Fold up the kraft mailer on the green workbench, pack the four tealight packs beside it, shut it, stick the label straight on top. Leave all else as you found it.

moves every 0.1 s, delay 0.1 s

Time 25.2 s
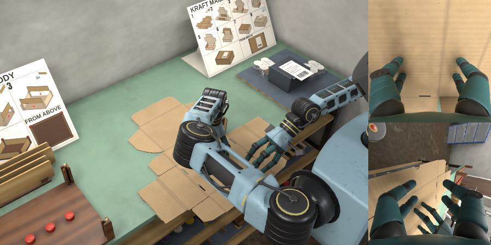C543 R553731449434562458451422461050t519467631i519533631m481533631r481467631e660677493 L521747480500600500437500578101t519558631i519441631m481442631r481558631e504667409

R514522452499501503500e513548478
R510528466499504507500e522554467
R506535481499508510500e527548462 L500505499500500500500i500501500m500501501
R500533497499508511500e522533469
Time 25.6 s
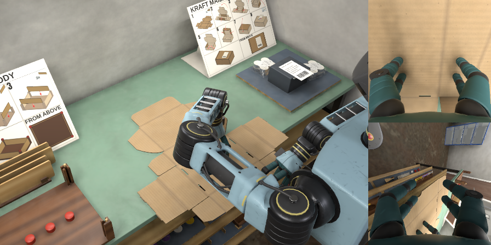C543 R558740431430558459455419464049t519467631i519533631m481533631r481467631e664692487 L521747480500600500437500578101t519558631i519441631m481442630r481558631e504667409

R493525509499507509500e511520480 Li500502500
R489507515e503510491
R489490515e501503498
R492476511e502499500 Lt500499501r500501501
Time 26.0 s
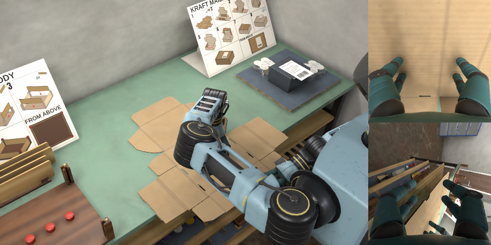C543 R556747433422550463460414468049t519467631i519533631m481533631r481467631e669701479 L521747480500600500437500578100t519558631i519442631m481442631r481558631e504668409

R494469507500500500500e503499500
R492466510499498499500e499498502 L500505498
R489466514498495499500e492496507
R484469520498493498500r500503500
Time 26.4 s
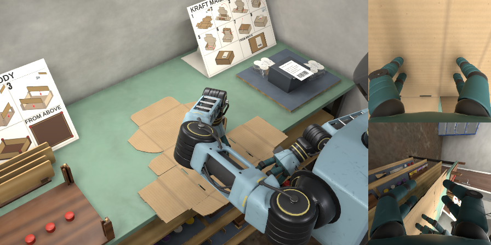C543 R554737437422551462459414469049t519467631i519533631m481533631r481465631e670701479 L521747480500600500437500578100t519559631i519442631m481442631r481560631e504668409

R480472524497492498500 Lr500499500
R477479528498493498500r500503500 Lm500500501r500498500
R475485530498494499500
R475494530 Lt500498500i500500501m500499501r500498500
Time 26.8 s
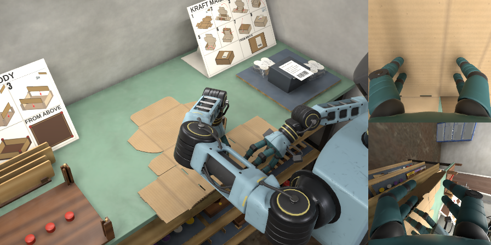C543 R548728445427551455459414469049t519467631i519533631m481533631r481467631e664698483 L521747480500600500437500577100t519559631i519443631m481442631r481559631e504668409

R476500528r500502500 Lt500498500r500498500
R478507526 Lr500498500
R479511524501500501500 Lr500498500
R485510518
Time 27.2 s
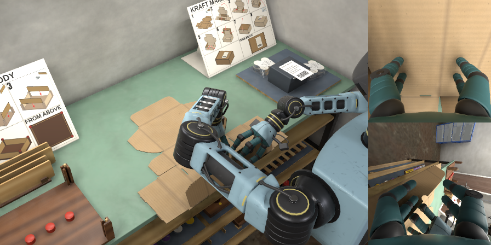C543 R540729455428551452460414469049t519467631i519533631m481533631r481468631e656699485 L521747480501600500437501577100t519558631i519442631m481442632r481559631e504668409

Lm500500499r500498500
Rr500498500 Lt499498501
Rr500496500 Lr500498501
Rr500495500 Lr500498501
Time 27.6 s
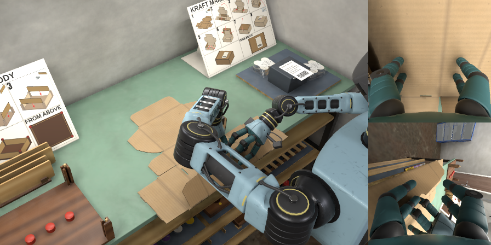C543 R537730458428551452460414468049t519467631i519533631m481533631r481471631e653701485 L521747480500600500437501577100t519559631i519443632m481442631r481558631e504668409

Rr500494500 Lt500497501i500499500m500499500
R509495494
R522488486r500493501
R538488483r500493501
R548493487500500500500r500493501 Lt500497500i500499499
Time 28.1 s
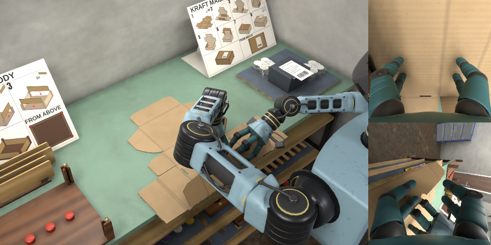C543 R540729457428551453460414468049t519467631i519533631m481533631r481469631e656699485 L521747480500600500437500577100t518558631i519442631m481442631r481558631e504667409

R554503495
R556510501500501500500r500497500
R552515509r500499500
R546518519r500503500
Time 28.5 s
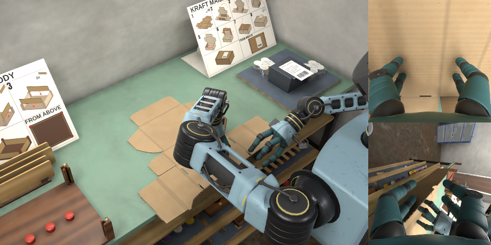C543 R555728454427551454460414468049t519467631i519533631m481533631r481463631e674690482 L521747480500600500437500577099t518557631i519442631m481442631r481558631e504668409

R538519528r500504500
R531518533
R515511533 Lt500499501i500500501
R497503531
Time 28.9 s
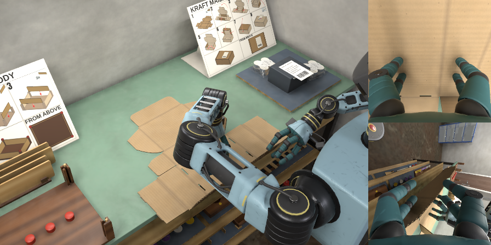C543 R573735463427551454460414468049t519467631i519533631m481533631r481466631e684681479 L521747480500600500437500577099t518557631i519442631m481442631r481558631e504668409

R481497526501500500500
R473496522
R468498517
R465500513 Lr500499500
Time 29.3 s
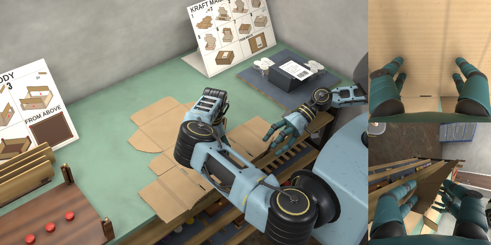C543 R569735473427551454460414468049t519467631i519533631m481533631r481466631e680685480 L521747480500600500437500578099t518558631i519442631m481442631r481558631e504667409

R463501509r500501499 Lt500499500
R462502506
R463503502 Lr500499501
R463503498r500501500
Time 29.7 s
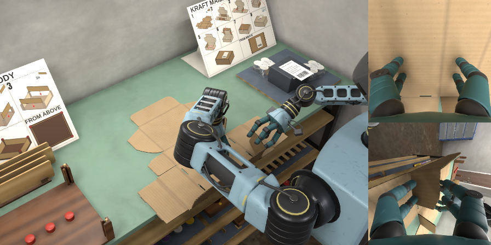C543 R556736478427551454460414468049t519467631i519533631m481533631r481467631e669694483 L521747480500600500437500578099t519558631i519442631m481442631r481558631e504667409

R466503489
R470503480
R479503472r500499500
R488503467
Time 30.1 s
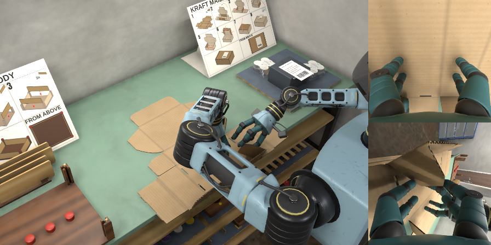C543 R544737475427551454460414468050t519467631i519533631m481533631r481468631e658699485 L521747480500600500437500578100t519558631i519442631m481442631r481558631e504667409

R495502473
Lt501500500
R502501506
R504502526
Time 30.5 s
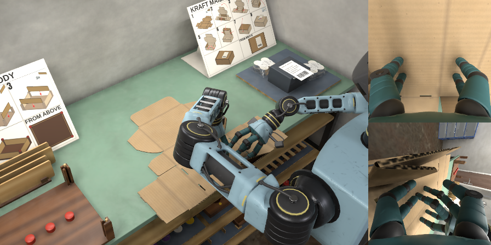C543 R541738466427551455460414468050t519467631i519533631m481533631r481467631e657700485 L521747480500600500437500578100t519558631i519442631m481442631r481558631e504667409

R512502539
R522501542 Lt499500500i500500499
R535500536 Lr500500499
R546498527
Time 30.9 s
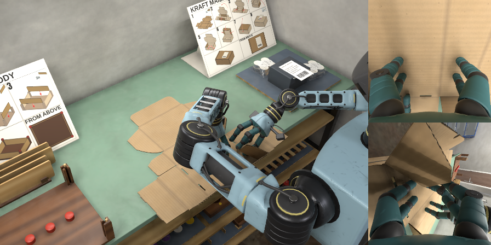C543 R544738476427551454460414468049t519467631i519533631m481533631r481467631e659699485 L521747480500600500437500578100t519558631i519442631m481442631r481558631e504667409

R554493518
R559490511
R560491509501500499500 Li500500501r500500501
R560496510502501499500
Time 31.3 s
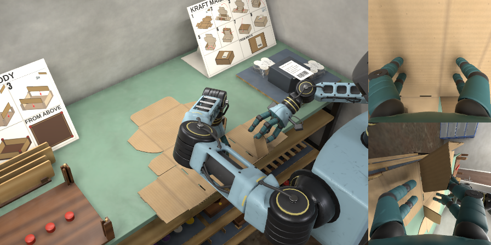C543 R563736486427551455460414468049t519467631i519533631m481533631r481467631e673691483 L521747480500600500437500577100t519558631i519442630m481442631r481558630e504667409

R559506514505503497500 Lr500499501
R556515517507505496500
R546526516508505496500
R533535512506504497500
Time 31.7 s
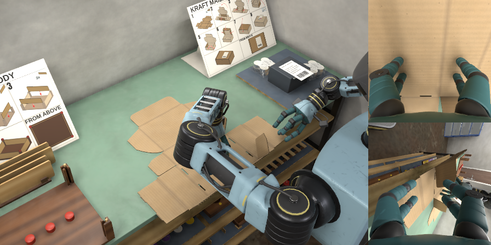C543 R584738491426555461456417465049t519467631i519533631m481533631r481467631e686676478 L521747480500600500437500578100t518558631i519442631m481442631r481559631e504668409

R512532501504502498500
R492522489r500498501 Lt500500501
R480502482 Li500499500
R478483481500500499500
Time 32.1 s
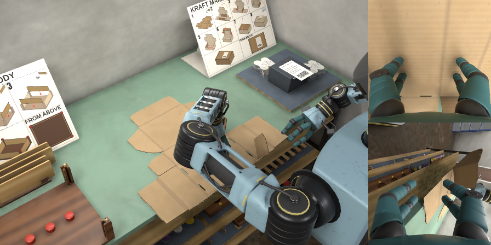C543 R591748493426559467453420462049t519467631i519533631m481533631r481467631e687676477 L521747480500600500437500578100t518558631i519442631m481442631r481558631e504668409

R482466485
R486456489500499499500
R486450489499498499500
R483446486498496499500
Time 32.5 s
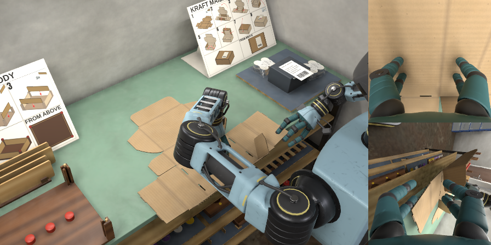C543 R584739487427560467452421462049t519467631i519533631m481533631r481467631e687673478 L521747480500600500437500578100t518558632i519442631m481442631r481558631e504667409

R476446481497495498500
R470450476496494498500 Lt500500499
R464458471496494497500r500503499
R459466468496494498500
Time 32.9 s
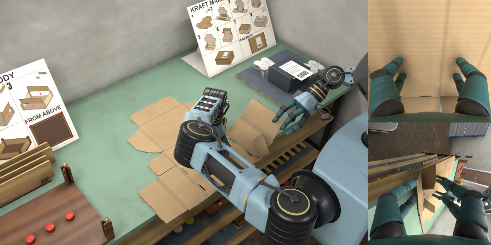C543 R577721481431561461452421462049t519467631i519533631m481533631r481465631e686672479 L521747480500600500437500578100t518558631i519442631m481442631r481558631e504667409

R456477466496494498500r500504499 Lr500498500
R454487464496494498500
R464494472497495498500
R480498483r500503500
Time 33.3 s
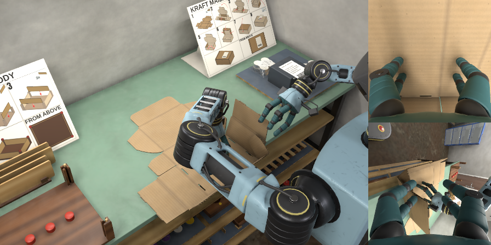C543 R562711470436561453452421462049t519467631i519533631m481533631r481467631e673685486 L521747480500600500437500578100t519558631i519442631m481442631r481558631e504668409

hold
hold
Lt500500501m500499501
R500499499t500497500i500502500m500502500r500499501
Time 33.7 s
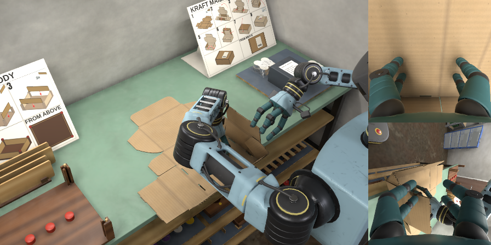C543 R557711466438561451452421462049t519467631i519533631m481533631r481468631e667688487 L521747480500600500437500578100t519558631i519442631m481442631r481558631e504668409

R505487502t500495500i500505500m500505500r500495501
R513471505501500501500t500495500r500494501 Lm500499500r500499501
R519457506502500500500r500495500
R519451503503500499500r500497500
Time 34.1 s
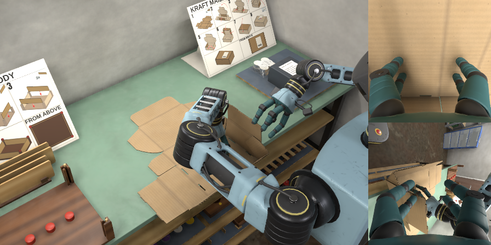C543 R558708466438561451453421462055t519464631i519536631m481536631r481465631e669686487 L521747480500600500437500578100t518558631i519442631m481442632r481558631e504667409

R508462500506497495500
R493480499510495491500 Lm500499499
R482496499514493488500r500501499 L495494495500499499500t500497501i500506502m500504501r500494502
R477503499516492486500 L489479491500496498500t500492501i500513502m500511502r500487502
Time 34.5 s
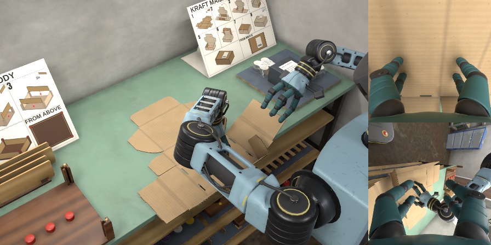C543 R564694468440565454451424457059t519462631i519538631m481538631r481461632e667681490 L521747480500600500437500578101t519558631i519442631m481442632r481558631e504668409

R477506498516492485500r500501500 L482472488500491494500t500489501i500517502m500516502r500483502
R478506497516492485500 L478476487500486491500t500501499i500498499m500498499r500503499
R478506497517492486500 L477486487500483488500t500493499i500504498m500505498r500496498
R477507498517492486500 L476493488500482488500t500492499i500505498m500505498r500496498
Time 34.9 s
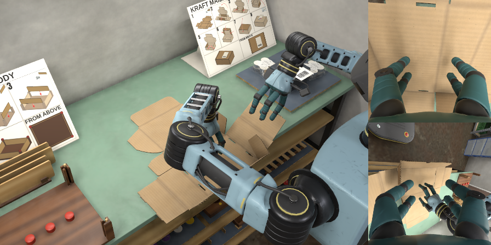C543 R556696468459584463444446438060t519462631i519538631m481538631r481462631e647681496 L516740477506600500430504571081t518550632i519454633m481453633r481546633e498664404

R477508498517493486500 L477495489500481487500t500490500m500508499
R478508498516493486500 L477496488499481487500t500489499i500510499m500510499r500491499
R478509497516493486500 L477496488499481487500t500490500i500510500m500511500r500489500
R478511497516492486500e453478491 L477496488500482488500t500495499i500510499m500510499r500490499
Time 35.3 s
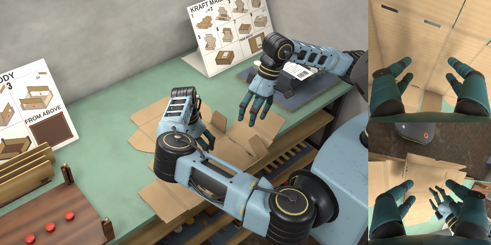C543 R549698468476594476443466425060t519462631i519538631m481538631r481462631e629676496 L509738474519598503418514556069t518542632i519458631m481457631r481543631e492666397

R479521497516492487500e460478490 L478496489500481488500t500499500i500501500m500501500r500499500
R482533498514493488500e467487489 L478496489500481487500t500493499i500509499m500509499r500491499
R488547499510496492500 L478496489500481487500t500482496i500524494m500525494r500476494
R494557500 L478496489500482487500t500499500i500500501m500501500r500499500
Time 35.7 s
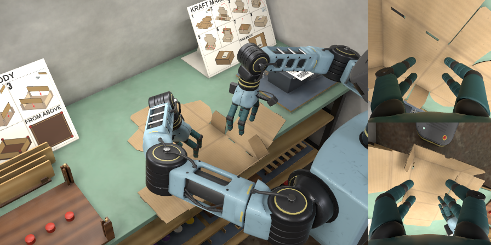C543 R540706468497600495448494415060t519462631i519538631m481538631r481462631e613669493 L499736470535593510410530533051t518534631i519467631m481466631r481534631e487668390

R499564500 L478496489500482488500i500493501m500493501
R502566499 L479496489500481488500
R503562499 L479497489500481488500
R502555499e504528494 L478496489500481487500
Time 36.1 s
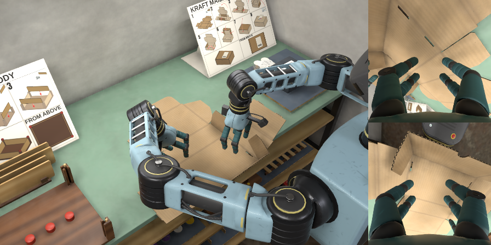C543 R538727468501600500449500414060t519462631i519538631m481538631r481462631e611676491 L491735466545587519411544512046t518532631i519469631m481469631r481530631e484670383

R502545499e503526493 L478496489500481487500
R502536499e502520494 L479496489500481487500
R502524499502500503500 L479496489500482488500
R503512498506500506500 L479496489500482488500
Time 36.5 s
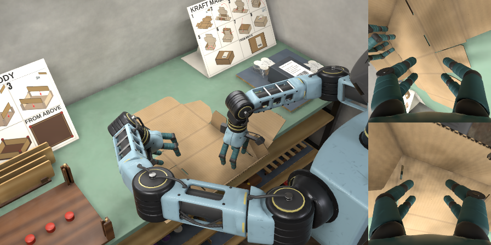C543 R539743468501600500449500414060t519462631i519538631m481538631r481462631e612685489 L484734463552580529417556494049t518533631i519467631m481467631r481532631e482672376

R503504498509500508500 L479496489500482488500
R503503497510500509500 L479497489500481487500
R503503497510500509500 L479497489500481487500
R503504498510499508500 L479498489500481488500
